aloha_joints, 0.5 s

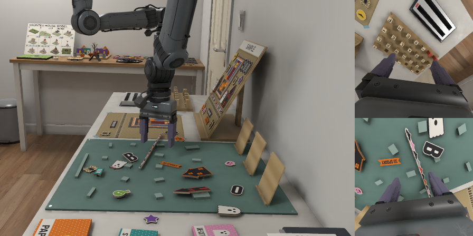R joints -6 67 -73 111 -13 -43 54, 88 -326 854, 0 0 -100, -62 78 0, 74. L joints 0 0 2 101 0 -101 -2, 430 259 993, 0 0 -100, 0 100 0, 94. Torso joints 739. Base. Camera -387 -1173 1214, 52 81 -29, 85 -53 4
[-0.004, -0.001, 0.035, 1.768, -0.002, -1.765, -0.033, 1.00, -0.112, 1.175, -1.268, 1.935, -0.226, -0.749, 0.936, 0.79, 0.739, 0.000, 0.000, 0.000]

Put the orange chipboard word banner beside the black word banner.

[-0.004, -0.001, 0.034, 1.768, -0.002, -1.765, -0.032, 1.00, -0.144, 1.279, -1.243, 1.836, -0.197, -0.548, 0.988, 0.79, 0.739, 0.000, 0.000, 0.000]
